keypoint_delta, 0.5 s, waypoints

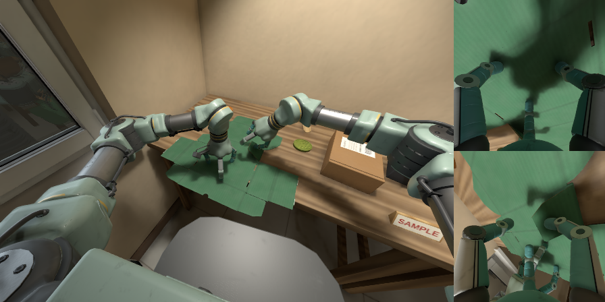R 97 422 495, -45 82 36, -2 39 -92, 58, tips 0 -38 146, 32 18 146, -32 18 147. L -26 477 400, 1 100 -1, -90 1 43, 95, tips 0 56 146, 48 -28 147, -48 -28 146. Base. Camera 495, 0 70 71, 100 0 0

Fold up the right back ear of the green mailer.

R477522511509510492511504499t500500500i499500500m500500500 L501506500493499502501501498t500500500i501499500m498499501 B500500500
